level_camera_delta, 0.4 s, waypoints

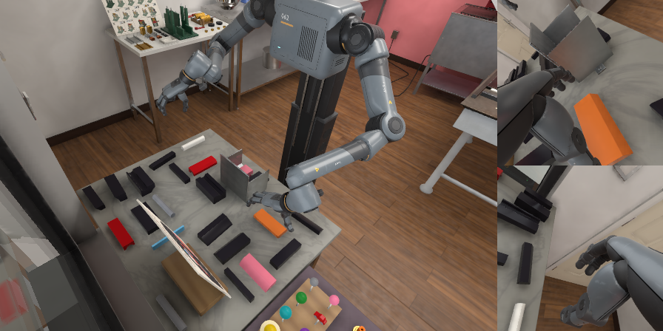R -263 651 988, -7 99 12, -94 -3 -34, 64, tips 17 7 124, 27 87 125, 6 87 124, -13 40 66. L 128 797 585, -4 100 -5, 69 -1 -73, 96, tips 17 36 107, 32 -128 108, 6 -128 110, -20 -129 106. Base. Camera 854, 4 69 72, 100 -6 0

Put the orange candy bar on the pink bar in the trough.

R500500500500500500499t500500500i500500500m500500500r500500500 L501512501t500495503i500503503m500503502r500502502 B500500500
